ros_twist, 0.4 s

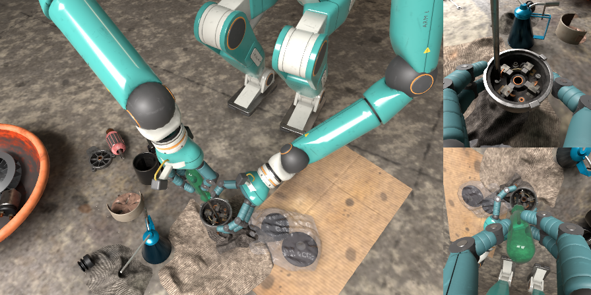R 548 63 261, -13 17 -98, 18 -96 -19, 13, tips 0 -15 145, 12 12 145, -12 18 146. L 507 75 80, 72 -48 -50, -57 -82 -2, 72, tips 0 46 145, 12 -43 146, -12 -43 146. Camera 828 325 846, -51 -36 -78, -54 84 -4

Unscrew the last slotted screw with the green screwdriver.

right_twist: {linear: {x: 0.003, y: 0.000, z: 0.008}, angular: {x: 0.00, y: 0.00, z: 0.00}}
right_gripper: {position: 0.000}
right_thumb: {thumb_x: 0.000, thumb_y: 0.000, thumb_z: 0.000}
right_index: {index_x: 0.000, index_y: 0.000, index_z: 0.000}
right_middle: {middle_x: 0.000, middle_y: 0.000, middle_z: 0.000}
left_twist: {linear: {x: 0.000, y: 0.000, z: 0.000}, angular: {x: 0.00, y: 0.00, z: 0.00}}
left_gripper: {position: 0.058}
left_thumb: {thumb_x: 0.000, thumb_y: 0.000, thumb_z: 0.000}
left_index: {index_x: 0.000, index_y: 0.000, index_z: 0.000}
left_middle: {middle_x: 0.000, middle_y: 0.000, middle_z: 0.000}
